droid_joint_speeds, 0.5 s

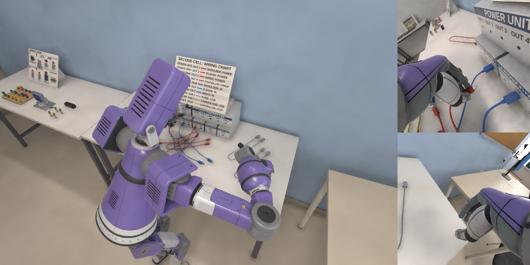R joints 93 72 -79 127 42 -86 97, 469 -305 192, 8 6 -100, 78 -62 3, 25, tips 15 26 125, 24 67 125, 7 67 125, -10 40 66. L joints 65 53 -55 95 35 -114 141, 453 403 75, 9 6 -99, 35 -94 -2, 8, tips 15 -35 124, 24 -58 125, 7 -58 125, -10 -43 56. Torso joints 465. Base. Camera -184 -594 1113, 48 54 -69, 73 -69 -3

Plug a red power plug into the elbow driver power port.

[0.00, 0.00, 0.00, 0.00, 0.00, 0.00, 0.00, 0.73, 0.000, 0.000, 0.000, 0.000, 0.000, 0.000, 0.000, 0.000, 0.000, 0.000, 0.000, 0.000, 0.18, -0.16, -0.01, -0.47, -0.09, 0.19, -0.30, 1.00, 0.000, 0.000, 0.000, 0.000, 0.000, 0.000, 0.000, 0.000, 0.000, 0.000, 0.000, 0.000, 0.000, 0.000, 0.000, 0.000]
